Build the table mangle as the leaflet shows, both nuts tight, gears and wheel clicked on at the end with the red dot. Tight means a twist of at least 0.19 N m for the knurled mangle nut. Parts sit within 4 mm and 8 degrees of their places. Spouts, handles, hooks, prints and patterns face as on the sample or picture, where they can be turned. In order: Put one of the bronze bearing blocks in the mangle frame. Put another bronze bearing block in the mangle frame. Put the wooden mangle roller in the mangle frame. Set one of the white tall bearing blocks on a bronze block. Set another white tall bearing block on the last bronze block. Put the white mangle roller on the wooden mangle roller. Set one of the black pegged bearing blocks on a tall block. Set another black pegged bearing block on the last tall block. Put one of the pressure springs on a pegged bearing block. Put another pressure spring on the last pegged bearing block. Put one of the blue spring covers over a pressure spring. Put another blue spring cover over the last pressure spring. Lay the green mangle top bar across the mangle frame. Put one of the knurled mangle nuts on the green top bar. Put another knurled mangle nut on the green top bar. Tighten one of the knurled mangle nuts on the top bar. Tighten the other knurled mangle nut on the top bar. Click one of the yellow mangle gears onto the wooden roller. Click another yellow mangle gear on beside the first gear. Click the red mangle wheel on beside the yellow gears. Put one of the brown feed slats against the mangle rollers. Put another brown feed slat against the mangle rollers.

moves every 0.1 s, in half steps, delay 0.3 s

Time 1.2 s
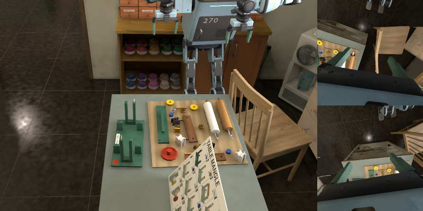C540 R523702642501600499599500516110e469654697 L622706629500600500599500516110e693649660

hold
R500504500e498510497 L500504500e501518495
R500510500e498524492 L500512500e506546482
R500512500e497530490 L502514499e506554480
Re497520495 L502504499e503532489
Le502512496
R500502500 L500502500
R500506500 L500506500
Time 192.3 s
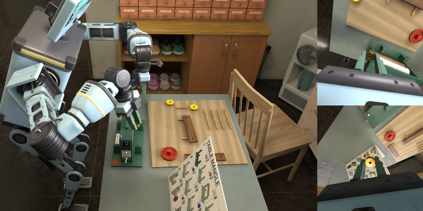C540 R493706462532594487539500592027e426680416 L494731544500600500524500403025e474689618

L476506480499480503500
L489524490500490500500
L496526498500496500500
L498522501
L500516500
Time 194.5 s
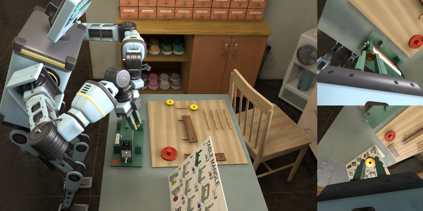C540 R493706462532594487539500592027e426680416 L485736536499600500550501413025e473687613

L500500500500500500500
hold
hold
hold
hold
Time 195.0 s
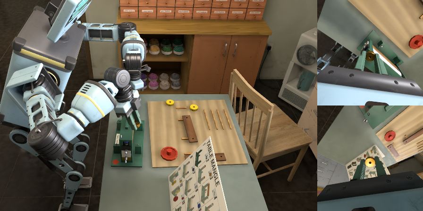C540 R493706462532594487539500592027e426680416 L485737536499600500550500413025e473688613

hold
R497502502503506501500
R491508505505514501500
R484514512510528505500
R478520518514540508500
R473524521517550509500
R471528522520554509500
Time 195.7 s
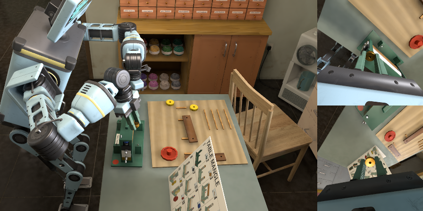C540 R492707463530595487546498589027e426680416 L485737536499600500550500413025e473688613

R470528523520556509500
R468528524518556510500
R470526523514556512500
R471526522512554512500e501500502
R475526520511548510500e498498501
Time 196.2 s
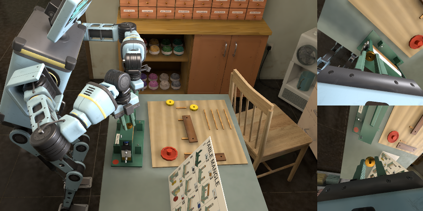C540 R484714468516598492582491556027e427682416 L485737536499600500550500413025e473688613

R478526518511542510500
R480530514508536509500
R484532512506530506500
R489534509505520504500
R494530506502510503500
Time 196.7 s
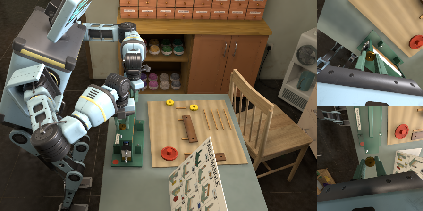C540 R477722474504600499599496514027e427683416 L485737536499600500550500413025e473688613

R497524502501506502500
R500518500
R500514500
R500508500
R500504500
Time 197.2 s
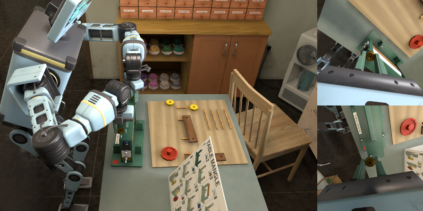C540 R475729476501600501600499500027e427685416 L485737536499600500550500413025e473688613

hold
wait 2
R500502500
R502504499
R502508499
R500510500
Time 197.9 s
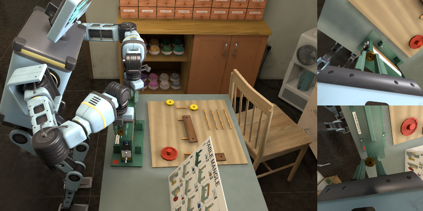C540 R475731476501600501600499500027e426686416 L485737536499600500550500413025e473688613

R500510500
R500510500
R500510500
R500510500
R500508500
